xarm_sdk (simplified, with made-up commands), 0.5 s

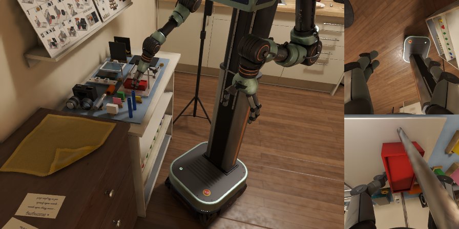R 265 -405 51, 35 -19 -92, 73 66 15, 51, tips 0 -34 145, 12 33 147, -12 33 147. L 251 252 254, 0 0 -100, 0 -100 0, 100, tips 0 60 146, 12 -58 147, -12 -58 147. Base. Camera 886 612 789, -51 -58 -63, -76 65 2
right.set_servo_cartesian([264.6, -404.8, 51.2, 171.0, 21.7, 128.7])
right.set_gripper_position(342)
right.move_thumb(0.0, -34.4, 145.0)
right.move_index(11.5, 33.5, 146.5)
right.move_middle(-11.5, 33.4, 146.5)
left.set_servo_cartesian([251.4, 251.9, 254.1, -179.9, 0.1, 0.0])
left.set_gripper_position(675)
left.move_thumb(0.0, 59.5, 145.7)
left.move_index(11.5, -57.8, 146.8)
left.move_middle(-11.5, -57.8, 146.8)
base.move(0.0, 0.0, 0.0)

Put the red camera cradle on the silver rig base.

right.set_servo_cartesian([262.5, -402.6, 71.4, 171.2, 21.7, 128.8])
right.set_gripper_position(394)
right.move_thumb(0.0, -36.9, 145.0)
right.move_index(11.5, 35.8, 146.6)
right.move_middle(-11.5, 35.7, 146.6)
left.set_servo_cartesian([251.6, 251.6, 254.3, -179.9, 0.1, 0.0])
left.set_gripper_position(677)
left.move_thumb(0.0, 58.7, 145.3)
left.move_index(11.5, -57.7, 147.0)
left.move_middle(-11.5, -57.7, 147.0)
